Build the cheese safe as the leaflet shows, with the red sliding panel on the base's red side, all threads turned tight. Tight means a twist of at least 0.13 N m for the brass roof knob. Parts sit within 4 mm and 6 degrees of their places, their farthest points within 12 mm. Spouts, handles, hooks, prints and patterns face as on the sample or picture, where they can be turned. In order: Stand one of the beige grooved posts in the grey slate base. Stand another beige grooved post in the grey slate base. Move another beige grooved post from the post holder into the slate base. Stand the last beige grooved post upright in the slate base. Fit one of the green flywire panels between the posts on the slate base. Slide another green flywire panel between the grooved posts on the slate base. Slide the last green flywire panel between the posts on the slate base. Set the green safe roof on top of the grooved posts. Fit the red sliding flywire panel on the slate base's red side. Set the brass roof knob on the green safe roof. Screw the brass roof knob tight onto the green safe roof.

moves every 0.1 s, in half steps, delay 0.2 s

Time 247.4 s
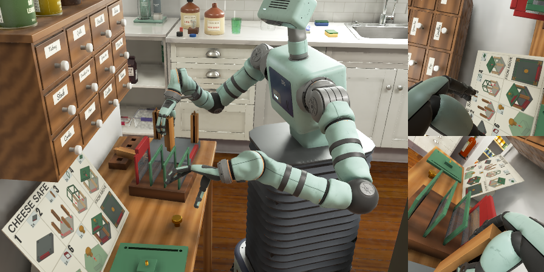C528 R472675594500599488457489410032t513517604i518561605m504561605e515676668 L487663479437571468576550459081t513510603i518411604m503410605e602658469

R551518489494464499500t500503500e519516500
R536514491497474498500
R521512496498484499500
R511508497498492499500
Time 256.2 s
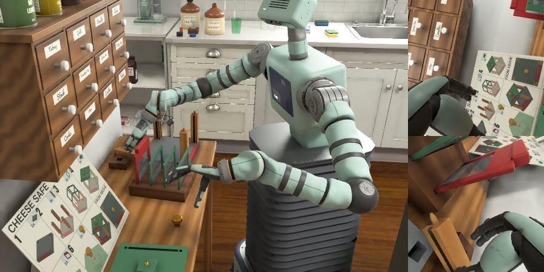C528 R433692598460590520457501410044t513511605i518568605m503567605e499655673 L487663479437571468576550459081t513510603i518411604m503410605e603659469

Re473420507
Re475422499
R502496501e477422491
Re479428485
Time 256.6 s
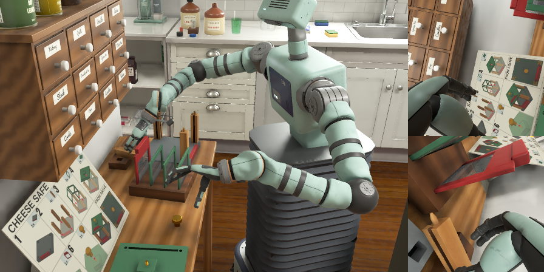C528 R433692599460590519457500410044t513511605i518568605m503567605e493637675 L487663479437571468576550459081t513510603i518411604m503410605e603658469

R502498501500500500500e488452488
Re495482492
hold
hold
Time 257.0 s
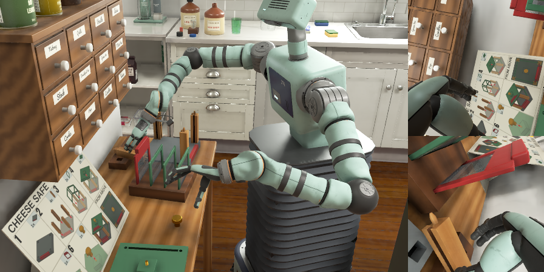C528 R433692599460590519457500410044t513511605i518568605m503567605e491626673 L487663479437571468576550459081t513510603i518411604m503410605e603658469

hold
R502498501502498504500
R503500502504496509500
R503502502506494517500
R503504502511494525500
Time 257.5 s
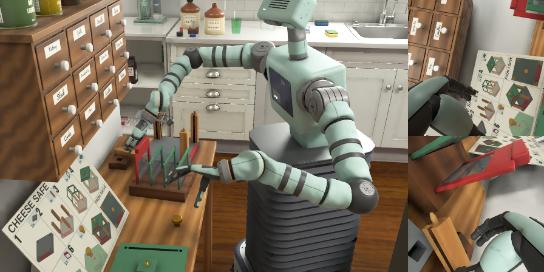C528 R433693599457588520458500409044t513511605i518568605m503567605e491627674 L487663479437571468576550459081t513510603i518411604m503410605e603658469

R503506502511492528500
R504506500510492529500
R504506500510492529500
R503504502510492527500
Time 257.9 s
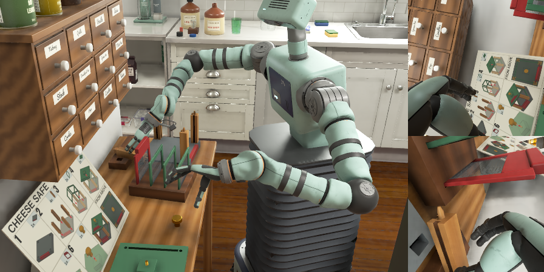C528 R433694599442578523463500407044t513511605i518568605m503567605e492633675 L487663479437571468576550459081t513510603i518411604m503410605e603658469

R503502502507494520500
R503502502503496514500
R502500501503498507500
hold
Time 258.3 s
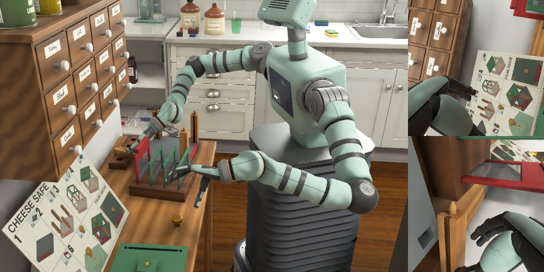C528 R433695599428565524468499405044t513511605i518568605m503567605e493638675 L487663479437571468576550459081t513510603i518411604m503410605e603658469

hold
R502502501t500503500i500497500m500497500
R502508501i500498500m500499500
R501514503t500508499i499495499m500497499
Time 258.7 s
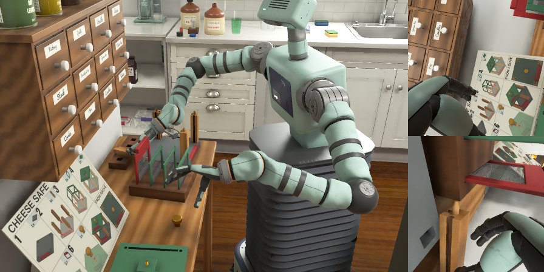C528 R433695599427563525468500405043t513511605i518567605m503567605e493638675 L487663479437571468576550459081t513510603i518411604m503410605e603658469

R502520501499500502500t500501500i500499500m500499500
R502524501501500503500t500506499i500495499m500497499
R502524501t500499500i500500501m500499500
R502518501
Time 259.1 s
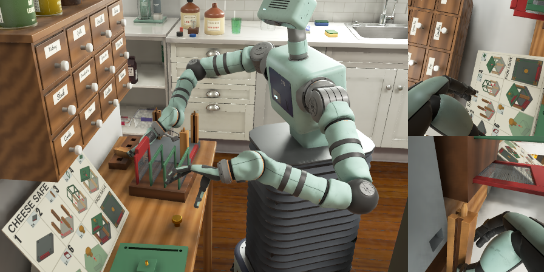C528 R433700599426563525468500405036t513516604i518564605m504565605e494642674 L487663479437571468576550459081t513510603i518411604m503410605e603658469

R502510501i500501500
R502502501
hold
hold
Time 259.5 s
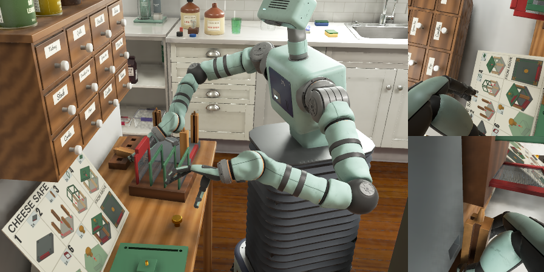C528 R433703599426563525468500405035t513516604i518563605m504564605e495644673 L487663479437571468576550459081t513510603i518411604m503410605e603658469

Rt500505500i500496500m500496500
hold
Ri500496500m500496500
Rt500504500i500496500m500496500
Ri500496500m500496500
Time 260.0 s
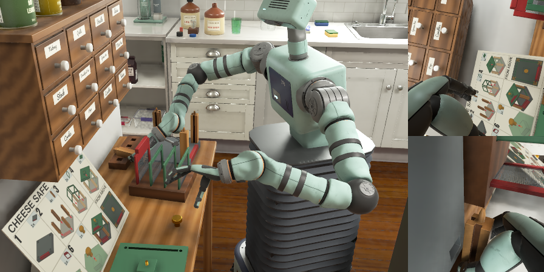C528 R433703599426562525468500405028t513519604i518560605m504560605e495644673 L487663479437571468576550459081t513510603i518411604m503410605e603658469

Rt500498500i500501500m500496500
Rt500501500i500499500m500501500
Rt500508498i500496499m500500499
Rt501515497i500491498m500498499
Rt501517495i499489497m500495498
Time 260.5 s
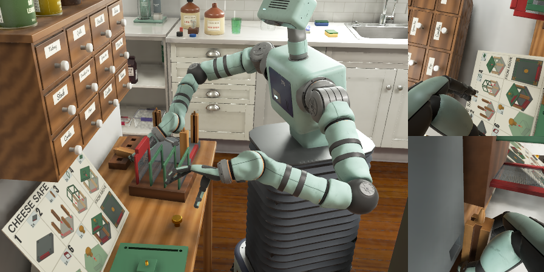C528 R433703599426562525468500405027t513519605i518559605m504558605e495644673 L487663479437571468576550459081t513510603i518411604m503410605e603658469

Rt501515496m500495499
Ri499489497m500494499
R502494501
R502486501
